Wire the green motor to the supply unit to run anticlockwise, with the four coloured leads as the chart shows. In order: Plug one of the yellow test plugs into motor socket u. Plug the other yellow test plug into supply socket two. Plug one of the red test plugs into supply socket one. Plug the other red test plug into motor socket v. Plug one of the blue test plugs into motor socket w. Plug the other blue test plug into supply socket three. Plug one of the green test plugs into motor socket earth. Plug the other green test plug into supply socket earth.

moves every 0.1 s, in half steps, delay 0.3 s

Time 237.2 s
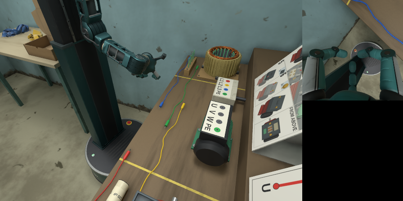C540 R497625445515585551476553419029t500477637i519511636m481511636e435562444

B553498464
B544498470
R496498503 B535499476
B523499486
B511500494
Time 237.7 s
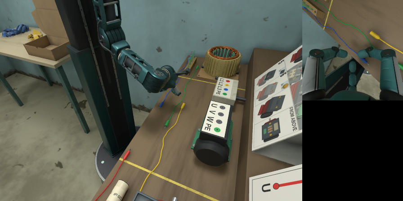C540 R519625413523585548464553423029t500477637i519511636m481511636e458562421

hold
hold
hold
hold
hold
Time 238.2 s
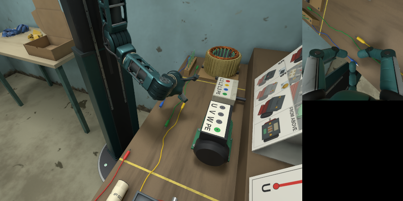C540 R524625405524585547462553425029t500477637i519511636m481511636e465562413

hold
hold
hold
R512508490
R526518479500498500500
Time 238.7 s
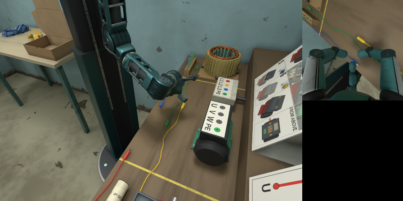C540 R524625405525585547462553425029t500477637i519511636m481511636e465562413

R532536480
R530550488
R521548499
R513534506
R505518507
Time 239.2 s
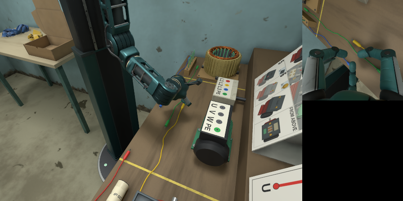C540 R529630402524585548462553424029t500477637i519511636m480511636e469563408

R503508504
hold
hold
hold
hold
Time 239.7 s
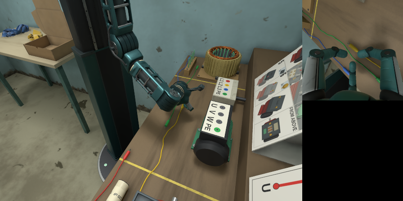C540 R531636403524585547462553424029t500477637i519511636m480511636e472563404

R505512509499498502500
R512526517
R514536522
R512538521
R509532518
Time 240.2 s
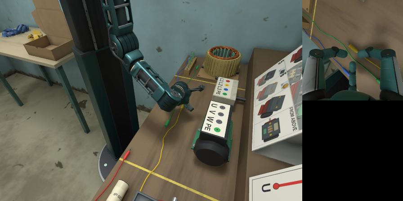C540 R532638404523585547462553424029t500477637i519511636m480511636e473563403

R507524512t500503500i498499500m502499500
R503516508t500505500i496498500m504498500
R501510503
R500504500t500504500i496497500m504498500
Rt500504500i496498500m504498500
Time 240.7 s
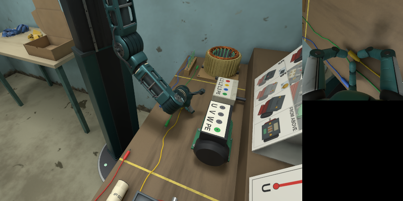C540 R535646408523585547462553424027t500478637i519511636m481511636e477563400

Rt500504500m504498500
Rt500501499i497498499m503498499
Rt500501500i499499500m502499500
Rt500501500i498499499m502499499
Rt500503498i495497497m505497497
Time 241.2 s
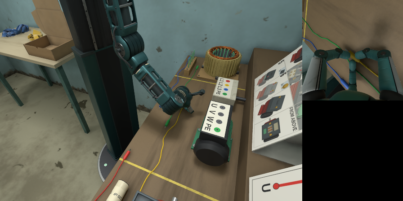C540 R535647409523585547462553424014t500485637i513508637m486508636e478562399

Rt500501500i499500500m501499500
Rm502499500
Rt500493502i505503500m497502500
R500498500t500491500i508505499m493504499
R500496500t500492500m492505499
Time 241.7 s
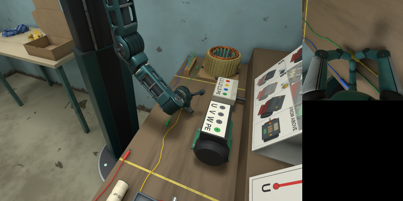C540 R535647409523585547462553424013t500487635i513507637m486508637e478562399

Ri504502500m492504500
R497494496m495503500
R495482488m499500500
R491472482m502499500
R490466479
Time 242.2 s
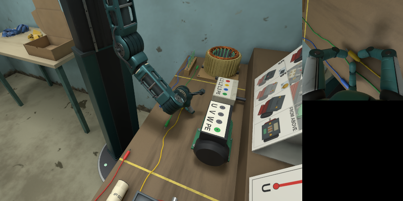C540 R535646409523585547462553424030t500477636i520512636m479512636e477563400

R490464479
R490464479
R492470485
R495484491
hold
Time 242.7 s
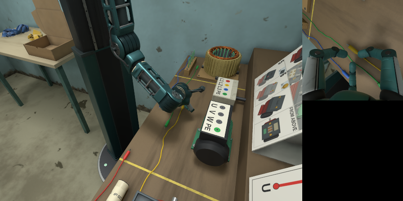C540 R532638404523585547463553424030t500477636i520512636m480512636e474563402

hold
hold
R499486493
R500476487501498498500
R501490494
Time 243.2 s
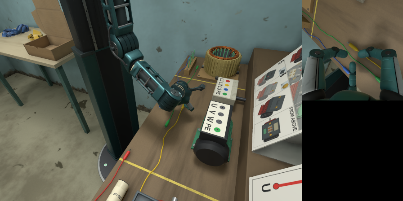C540 R532635402523585547462553424030t500477636i520512636m480512636e473563403

R504514504
R505520507
hold
R502502501
hold
